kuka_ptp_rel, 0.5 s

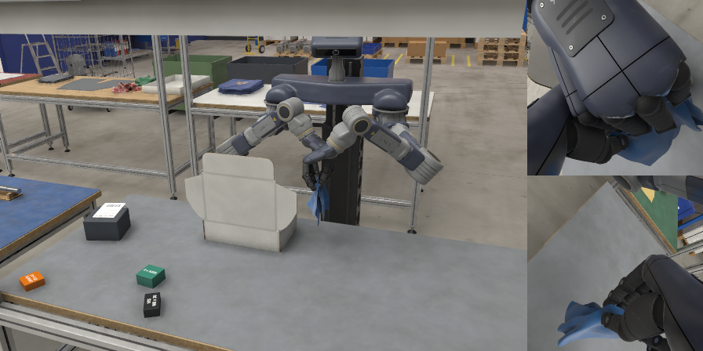R joints 13 81 -54 92 83 -88 -20, 442 57 219, 17 0 -98, 0 100 0, 1, tips 15 33 125, 20 50 125, 3 49 126, -13 47 122, -27 49 109. L joints 25 82 -52 79 91 -92 -42, 520 55 220, 16 1 -99, 0 100 1, 0, tips 16 -36 125, 22 -51 126, 4 -49 126, -13 -47 122, -27 -49 109. Torso joints 486. Base. Camera 1813 404 793, -86 -34 -37, -36 93 -3

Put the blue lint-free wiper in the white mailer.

R: PTP_REL {A1 14.23, A2 -4.38, A3 3.99, A4 6.66, A5 5.28, A6 -6.00, A7 -7.56}
R: GRIP(0.0)
L: PTP_REL {A1 -12.40, A2 2.67, A3 -3.92, A4 -4.94, A5 -4.22, A6 6.21, A7 6.65}
L: SET_middle({middle_x -0.6, middle_y 1.2, middle_z -0.6})
SET_torso({t1 -1.6})
